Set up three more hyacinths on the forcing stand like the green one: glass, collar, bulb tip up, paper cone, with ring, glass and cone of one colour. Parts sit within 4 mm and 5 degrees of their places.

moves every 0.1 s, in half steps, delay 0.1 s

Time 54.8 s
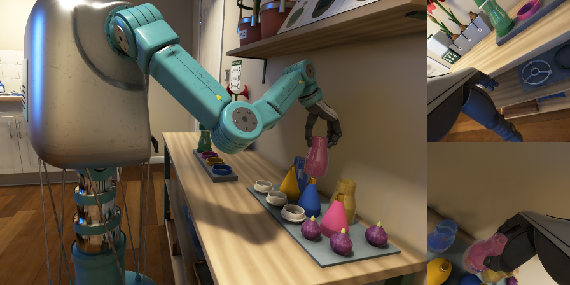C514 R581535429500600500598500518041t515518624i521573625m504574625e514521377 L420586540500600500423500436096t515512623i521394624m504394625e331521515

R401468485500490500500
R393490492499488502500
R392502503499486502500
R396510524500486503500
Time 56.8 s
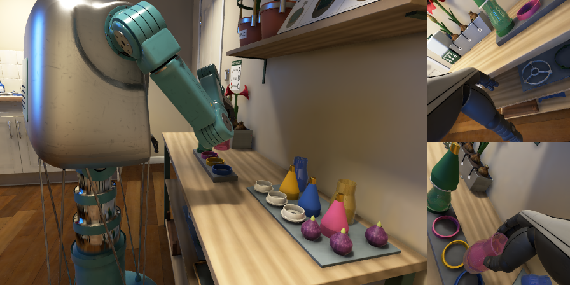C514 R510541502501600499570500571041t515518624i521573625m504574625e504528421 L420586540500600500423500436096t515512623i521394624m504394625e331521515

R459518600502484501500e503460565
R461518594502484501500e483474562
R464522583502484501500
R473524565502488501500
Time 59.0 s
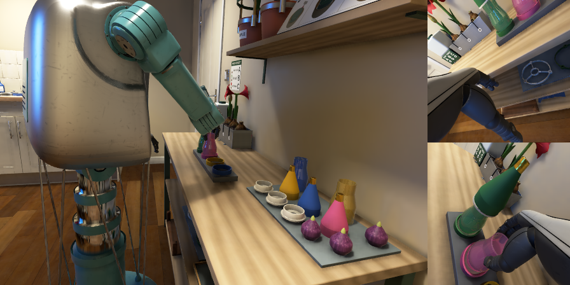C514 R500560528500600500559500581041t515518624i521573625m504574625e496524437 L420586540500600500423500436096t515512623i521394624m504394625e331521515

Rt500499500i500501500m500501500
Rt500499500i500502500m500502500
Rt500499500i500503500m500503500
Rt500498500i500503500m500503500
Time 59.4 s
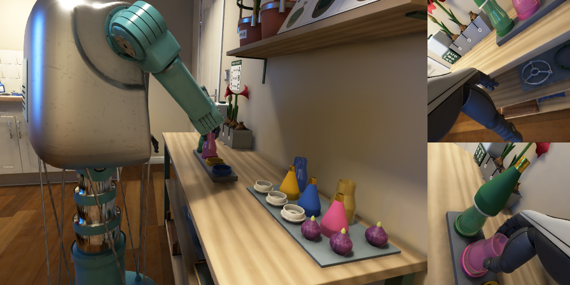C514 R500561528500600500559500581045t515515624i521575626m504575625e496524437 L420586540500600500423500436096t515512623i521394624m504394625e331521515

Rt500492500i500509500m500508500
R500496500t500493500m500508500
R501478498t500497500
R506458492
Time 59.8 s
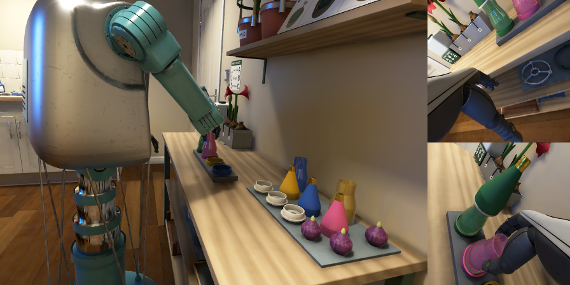C514 R499560528500600500559500581060t515508625i521583626m504583625e497524437 L420586540500600500423500436096t515512623i521394624m504394625e331521515

R522450471500504500500
R542454449500508500500t500499500i500501500m500501500e539496465
R557466428500510500500t500499500e545502444
R566478417500512500500i500501500e545506431
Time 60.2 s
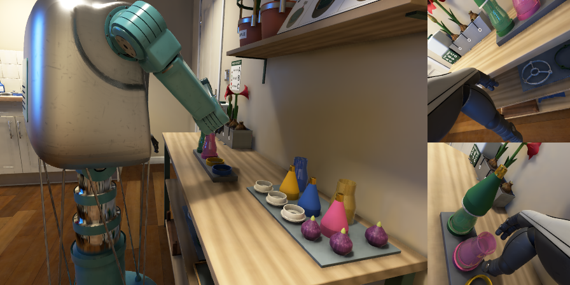C514 R505550521500600500562500579061t515509625i521584626m504585625e504523430 L420586540500600500423500436096t515512623i521394624m504394625e331521515

R568490411500512500500
R571496410500514500500
R571498410498514499500
R571498410497512500500
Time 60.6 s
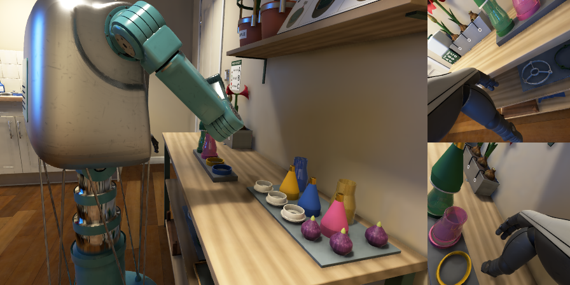C514 R518548504500600501568499573062t515508625i521585626m504585625e510525417 L420586540500600500423500436096t515512623i521394624m504394625e331521515

R569498412499512502500
R572500412500514500500e523488417
R572500412498514499500
R571500410498512499500
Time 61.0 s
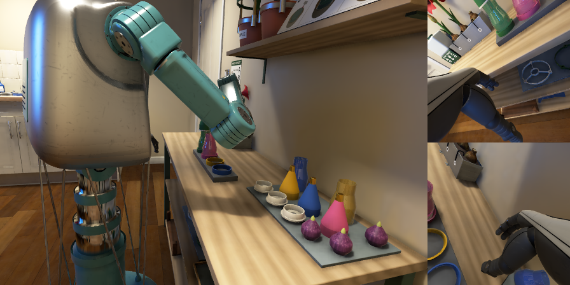C514 R535548483500600500576500566062t515508625i521585626m504585625e516523395 L420586540500600500423500436096t515512623i521394624m504394625e331521515

R569500412500512500500
R571502410500512500500
R571500410500514500500
R571500410500514500500
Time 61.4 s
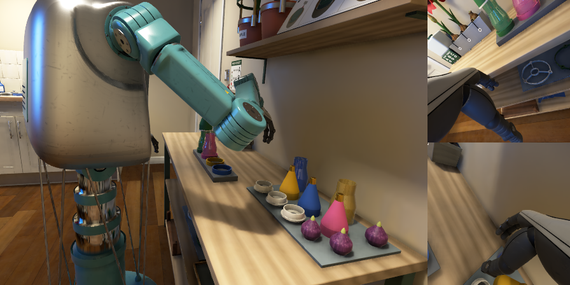C514 R550548464500600500581500559062t515508625i521585626m504585625e517519378 L420586540500600500423500436096t515512623i521394624m504394625e331521515

R569500412500512500500
R571502413498512499500
R572502412498514499500e499460442
R571502410500514500500
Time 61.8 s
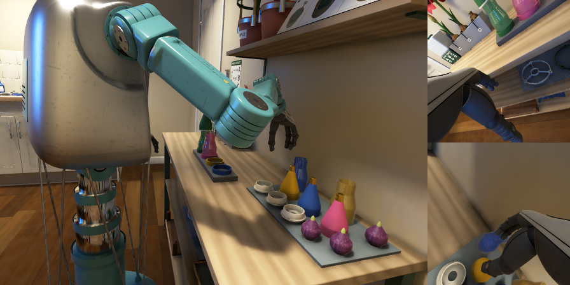C514 R565548445500600500586500551062t515508625i521585626m504585625e516511364 L420586540500600500423500436096t515512623i521394624m504394625e331521515

R571502410500514500500
R571504410500512500500
R571506410500512500500
R569508412500514500500
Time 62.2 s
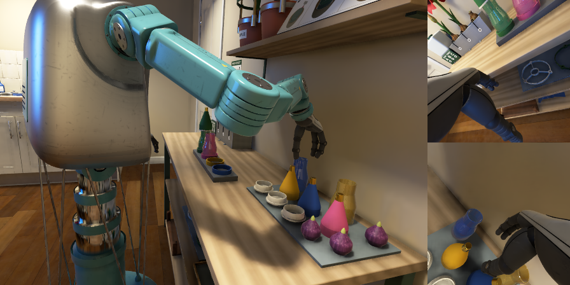C514 R580549426500600501591500543062t515508625i521585626m504585625e515504355 L420586540500600500423500436096t515512623i521394624m504394625e331521515

R568510414498514499500
R563514420498512499500
R549518439498508499500
R532522461500506500500
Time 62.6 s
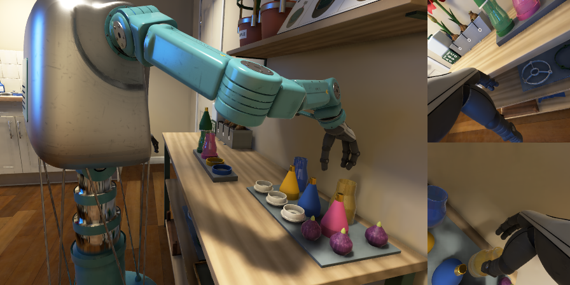C514 R593551409500600500594500534062t515508625i521585626m504585625e515502353 L420586540500600500423500436096t515512623i521394624m504394625e331521515

R513516482
R504506495
hold
hold
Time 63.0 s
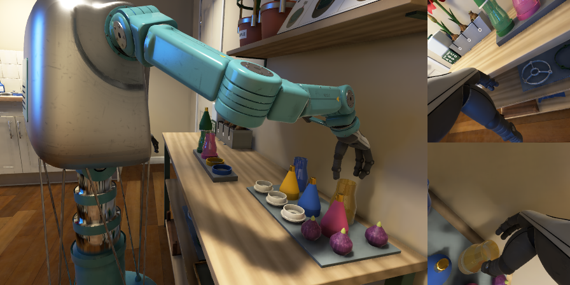C514 R596554406500600500595500532062t515508625i521585626m504585625e515502354 L420586540500600500423500436096t515512623i521394624m504394625e331521515

R500500500
R500512500
R501532498
R498548499t500505500i500496500m501495500
R500548500
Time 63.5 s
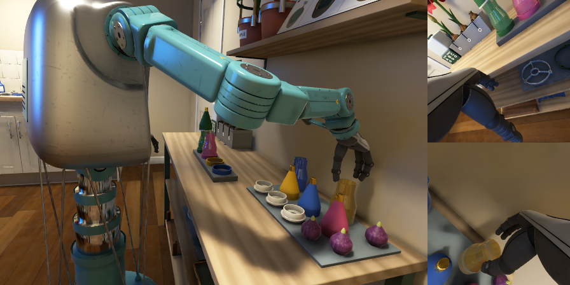C514 R596558405500600500595500532062t515508625i521585626m504585625e515505355 L420586540500600500423500436096t515512623i521394624m504394625e331521515

R500534500i500496500m500495500
R500516500t500504500i500495500m500495500
Rt500504500i500495500m500495500
Rt500504500i500495500m500495500
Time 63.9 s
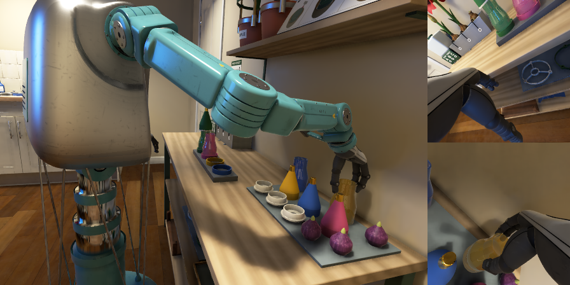C514 R596564405500600500595500532050t515514625i521579626m504578625e514507356 L420586540500600500423500436096t515512623i521394624m504394625e331521515

Rt500504500i500494500m500495500
Rt500504500i500494500m500498500
Rt500503499i500498499
Rt501511499i500494499m500497499
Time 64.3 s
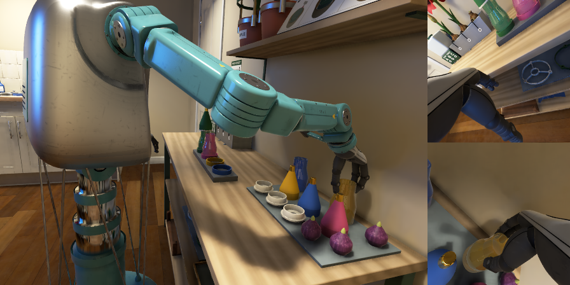C514 R596564405500600500595500532044t515516625i521574626m504575626e514507356 L420586540500600500423500436096t515512623i521394624m504394625e331521515

Rt501518497i500490498m500494498
R500496500t501520496i499488498
R502482501t501521496i499486497m500492498
R502460501m500491498
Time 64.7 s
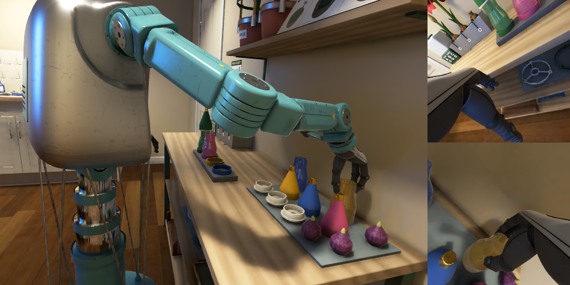C514 R596563405500600500595500532041t515518624i521574625m504574625e514506356 L420586540500600500423500436096t515512623i521394624m504394625e331521515

R499432502
R498412503
R492400511500498500500
R485398524499496502500
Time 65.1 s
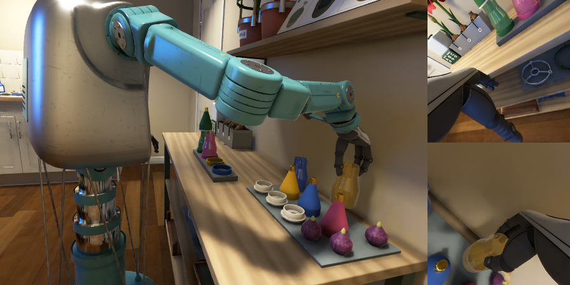C514 R596546406500600500594500533041t515518624i521574625m504574625e516499353 L420586540500600500423500436096t515512623i521394624m504394625e331521515

R473414539499494502500
R460438555500492500500
R448466571500490500500
R438486581500488500500
